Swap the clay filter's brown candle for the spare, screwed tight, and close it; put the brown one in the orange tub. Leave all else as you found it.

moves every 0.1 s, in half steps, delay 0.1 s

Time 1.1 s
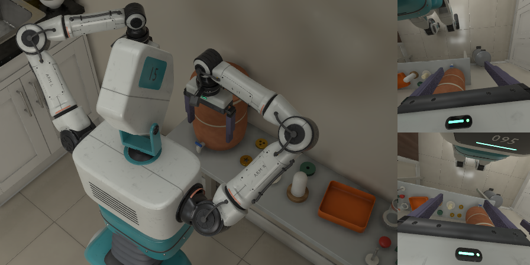C550 R498793499500600500419500559128e551738448 L445797557500600500419500559128e372734539

hold
B505500505
B517500516
B533501531
L501504507 B546502542
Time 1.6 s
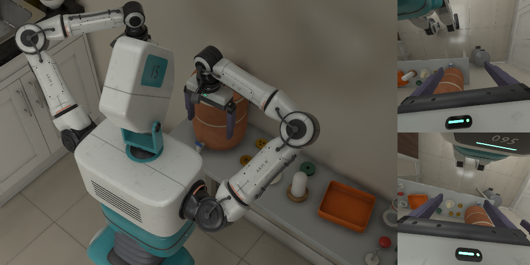C550 R499792507500600501416499555128e555738459 L443796562500600501416500555128e371734542

R501502507 B552502548
B550502547
B542502541
B530501529
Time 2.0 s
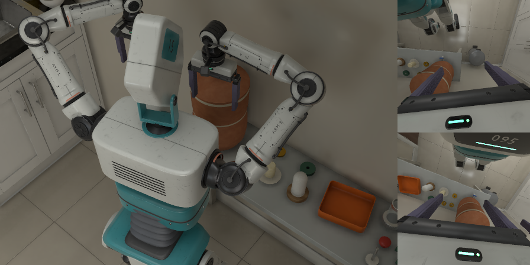C550 R502793532500600500410500544128e563738486 L439797579500600500410500544128e370734548

B514500513
L501498496
L501496493
hold
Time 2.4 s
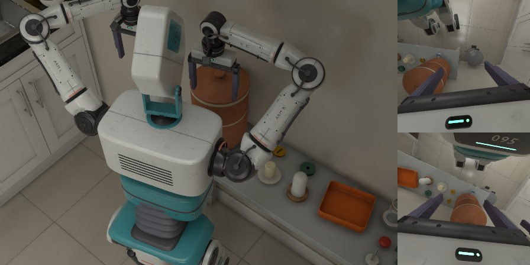C550 R502793538500600500408500540128e565738500 L437797583500600500408500540128e370734551

hold
hold
R501500499
hold
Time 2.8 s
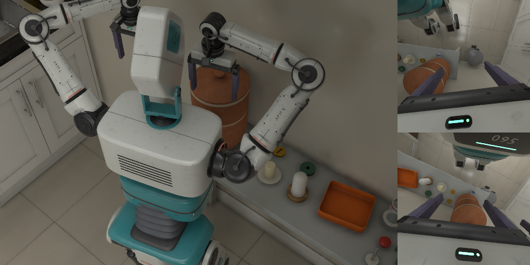C550 R502792538500600500409500540128e565738499 L437797583500600500408500540128e370734550

hold
hold
hold
L497498500500498500500
L493496501501496499500
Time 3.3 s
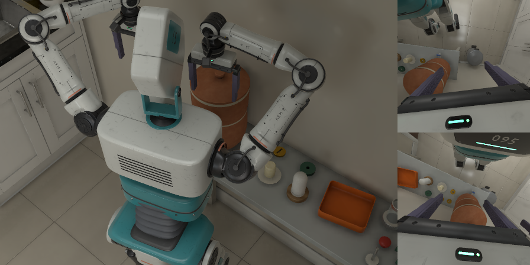C550 R502793538500600500409500540128e565738499 L437797583500600500408500540128e370734550

L489494503501496496500
L486492503501494496500e485500484
L483490503501492496500e483498480
L482488501503490494500e479504479
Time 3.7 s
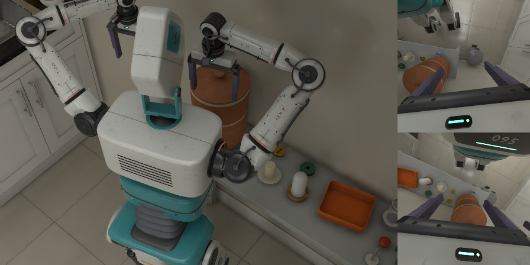C550 R502793538500600500409500540128e565738499 L435795584502600501407502537128e367734548

L479488501504490493500e475508477
L475486503503488492500e470508476
L473486501501486490500e469512474
L473486501503486489500e466516472
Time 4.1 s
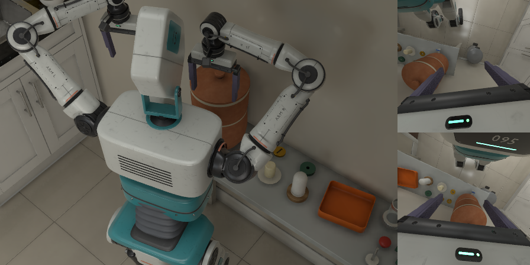C550 R502792538500600500409500540128e565738499 L430793584508600504405506529128e361736543

L472486500503486489500e465518470
L472486497501486487500e465522470
L473488496501486484500e462528470
L476490496500486483500e461534472
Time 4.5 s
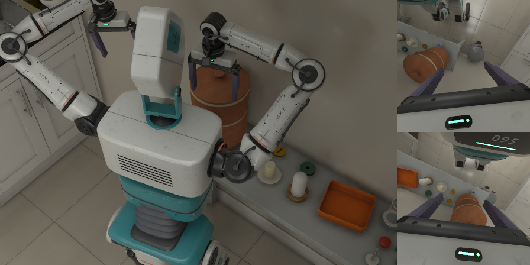C550 R502793538500600500409499540128e565738499 L424789584517598507403516519128e353740537

L477492494499488482500e462536473
L480492491500488480500e463542474
L486494489499490479500e465546479
L492496489499492479500e469548483
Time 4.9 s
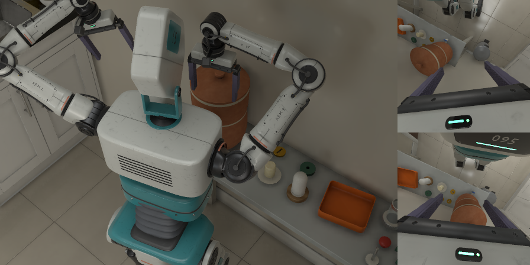C550 R502793538500600500409499540128e565738499 L419787582533594510406532508128e342752530

L497496489496494479500e472552491
L503498486496498479500e476554496
L510498484496500479500e479556501
L516496482496502479500e483556508
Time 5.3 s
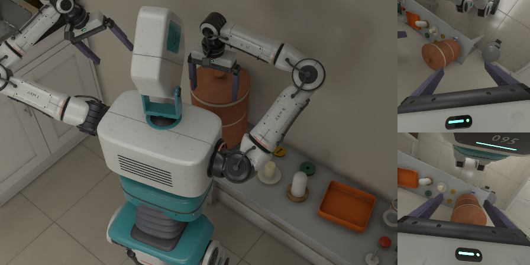C550 R502793538500600500409500540128e565738499 L419787580547588509412547504128e338761528

L521496482496504479500e486556511
L526496480497508480500e491556520
L531494478496510482500e498548527
L537492475497512483500e503546534
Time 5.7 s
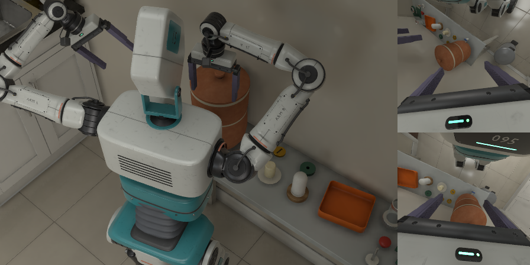C550 R502792538500600500409500540128e565738499 L424785575563578504422562506128e335776533

L540490472499514484500e508540540
L541488471499516487500e511532545
L541488468500518492500e515524547
L543488463501520493500
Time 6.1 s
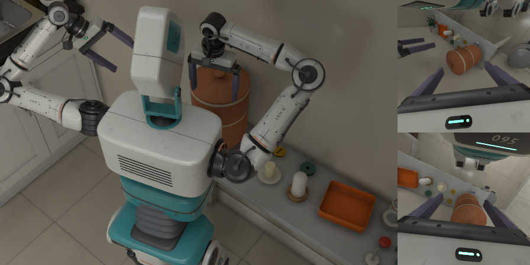C550 R502793538500600500409500540128e565738499 L432783570570571497429570512128e336783539

L541490462501520496500e524510547
Re499498499 L538492465503518500500e525500548
L537498469503518503500e531492548
L541502473504520507500e537480551
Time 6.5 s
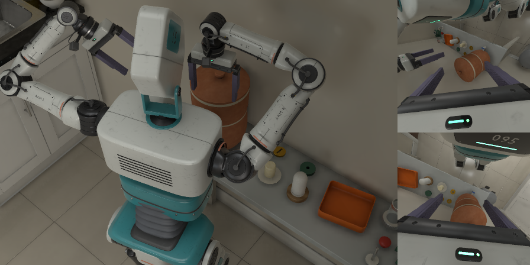C550 R502793538500600500409500540128e565738499 L440781562571570488434571523128e341785550

L538512487504518513500e538472550
L533520504504514518500e541466547
L528528517504510521500e544466544
L525534528504506524500e544464538
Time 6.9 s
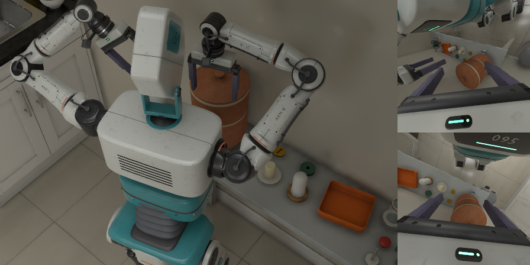C550 R502793538500600500409500540128e565738499 L449785559559578481430562535128e352777564

L521538535506504525500e544462533
L515540538507504527500e541462527
L510538538507502527500e541460521
L505536537510500527500e535462516
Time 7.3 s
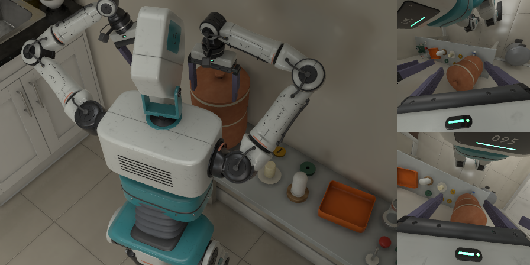C550 R502792538500600500409500540128e565738499 L454793567542589482420545540128e362769570

L501534538510498527500e535464513
L497530537508498525500e535464510
L494526537510498524500e531466506
L491522534511498523500e527470504
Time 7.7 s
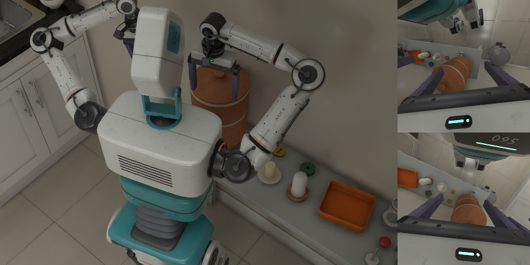C550 R502793538500600500409500540128e565738499 L454800574525596487413528542128e368763572

L491518531511498520500e524472502
L490514530508498517500e521474499
L489510525507496516500e518480499
L490508521507496513500e516482499
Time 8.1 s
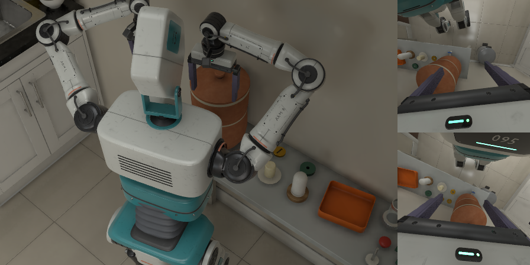C550 R502793538500600500409500540128e565738499 L452804582509599495410511542128e374756573

L491506517507498510500e510486499
L493502513504500507500e507490499
L496502507503500506500
L499502504
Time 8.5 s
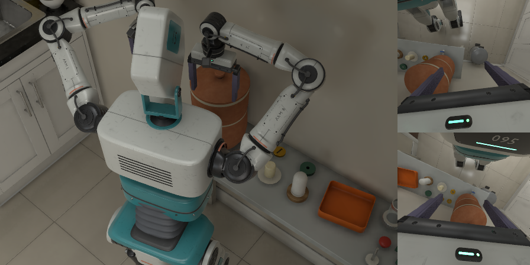C550 R502793538500600500409500540128e565738499 L450805585501600499409501541128e377753572

hold
hold
R507504499500526500460 L521498499500498500460
R518508496500552500460 L545496500500498500460
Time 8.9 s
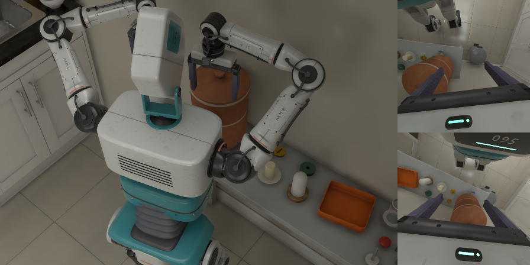C550 R502793538500600500409500540128e565738499 L450805586500600500409500541128e377753572

R528512494500566500460 L571494500500500500460
R534514495500574500460e516492462 L589494502e581476513
R541518490500580500460e519492456 L598494505501500499466e590476509
R548520489500586500472e523496452 L599494503e593484506
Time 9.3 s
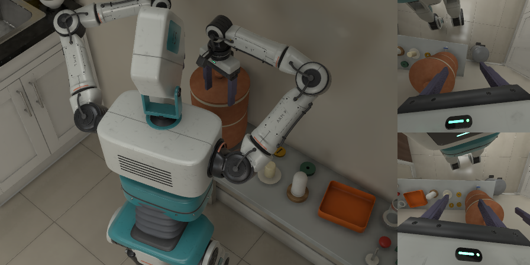C550 R508796537500600500444500583088e569736490 L467804586499600500408500540079e396748576

R551522489500590500500e523498452 L600494502e596490503
R550522490500594500500e520498452 L602492503e599494498
R552522490500598500500e517498452 L602492503e600498491
R552522490500600500500e514500452 L598496502e598504485
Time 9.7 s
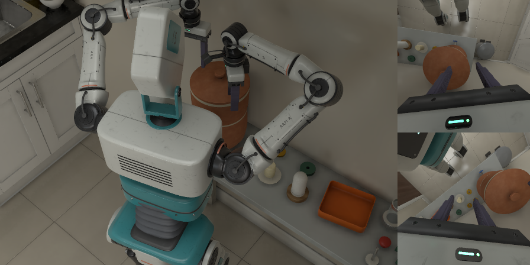C550 R518800534500600500502500600060e572736482 L486803587500600500408500540075e413746576

R551522489500600500500e513502456 L589506502e588510483
R551522489500598500500e523516466 L574518503e574516486
R552522490500598500500e528524472 L542530503e538516496
R552524490499596499500e528530475 L514534503
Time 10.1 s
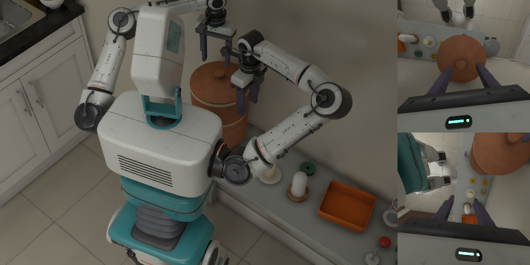C550 R531806532499600500577501564060e578739471 L507805587499600500408500540075e435749572

R547522490500592497500e528536480 L500522503
R544520490500588497500e524532479
R540516492500584500500e518524479 L500500500
R534514492500578500500e517524486
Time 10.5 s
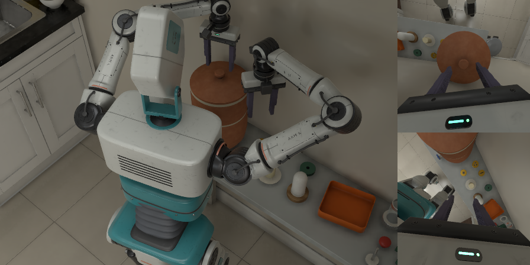C550 R542810530500600500600500499060e583746466 L508809587500600500408500540075e434750573

R525510494499570499500
R517506497499558499500
R507502499500534500500e503506497
hold
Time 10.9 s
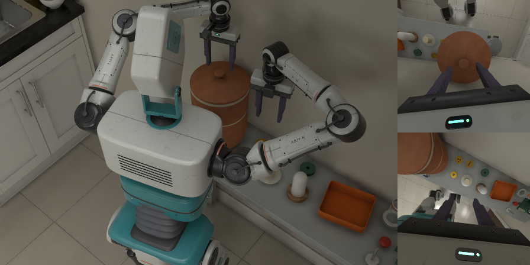C550 R546812529500600500590500455060e585748464 L508809587500600500408500540075e434750573

hold
hold
L500512500
L500528500
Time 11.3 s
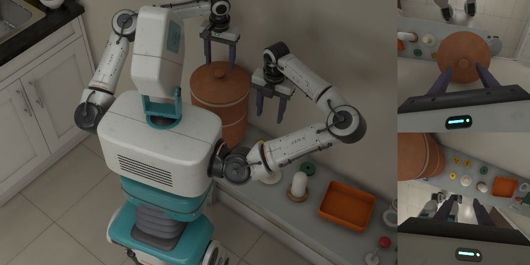C550 R547812528499600500587500451060e585749464 L508809587500600500408500540075e434750573

L500540500
L500542500
L499538499
L499528499
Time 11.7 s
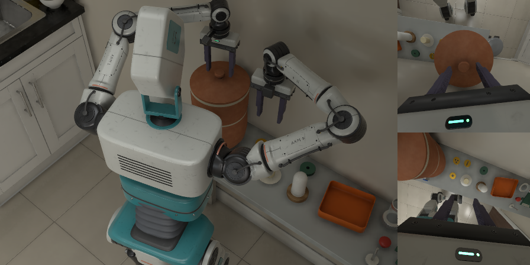C550 R547812528499600500587500451060e585749464 L508817587500600500408500540075e433753575

L500514500
hold
hold
L500500500499500501460
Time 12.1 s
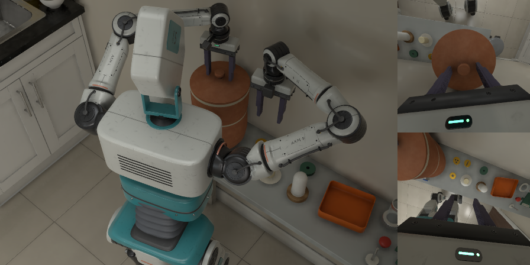C550 R547812528499600500587500451060e585749464 L508820587500600500408500540075e433755576

L500500500499500501460
L500500500500500500460
hold
L500500500500500500460
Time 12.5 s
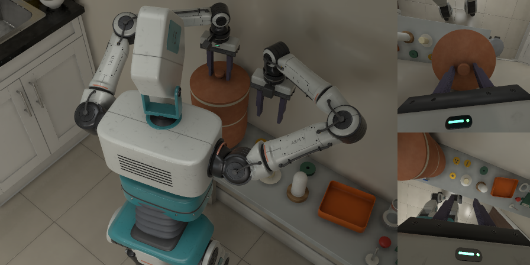C550 R547812528499600500587500451060e585749464 L508820587500600500408500540046e433755576

L500500500500500500463
hold
hold
L500496500
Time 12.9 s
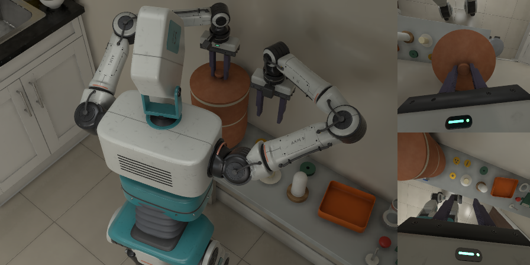C550 R547812528499600500587500451060e585749464 L507820587500600500408500540038e433755576

L500480500
R499502504500504500500 L499460501e500480489
R490502516501524499500 L483448506e484472490
R479506532501546499500 L460446508
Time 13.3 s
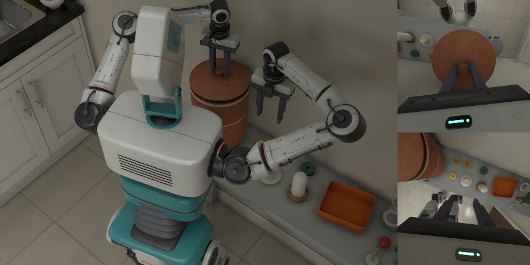C550 R546813529499600500586500448060e585749465 L507816588500600500408500540037e434754575

R466510554500560500500 L429464519
R457512571500570500500 L408484526
R452514579500576500500 L399494529e404498514
R450514580500580500500 L398494528e405500507
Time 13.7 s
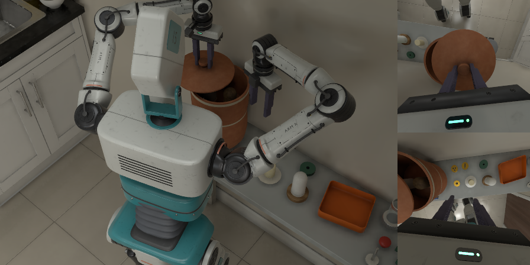C550 R537815545500600499545499411060e576740481 L488810593500600500408500540037e414750578

R452514579501584499500 L398494525e407504502
R450516580503586500500 L397492526e408508498
R450516580503586500500 L398492528e412512494
R453514580503582500500 L398494528e415514488
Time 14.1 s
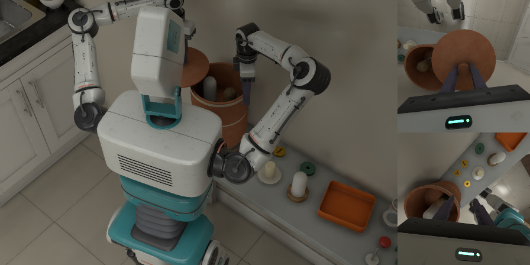C550 R526819563500600499481499402060e560734499 L465810599500600500408500540037e393752578

R454512576503578500500 L399494526e419516484
R457512568503574500500 L399494526e425520481
R466510554503564500500 L402492526e431520478
R477508537500554500500 L411492524e439520478
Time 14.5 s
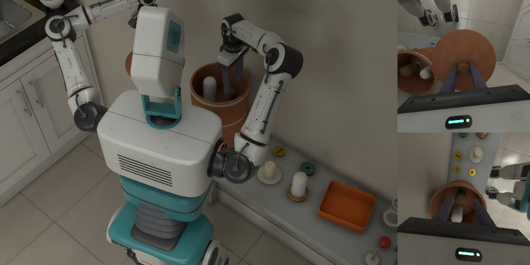C550 R517822578501600500432500426060e546735511 L442809606500600500408500540037e376757574

R490502518501532501500 L431494518e455516483
L453494512e472512489
L477494506e487504493
Le497498497
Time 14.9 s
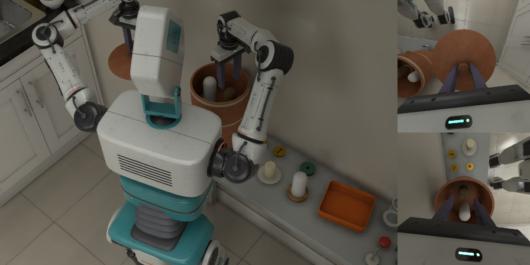C550 R516822580500600500422500437060e543735513 L431809609500600500408500540037e369760571

hold
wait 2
L501494499
R500500497
L503492497
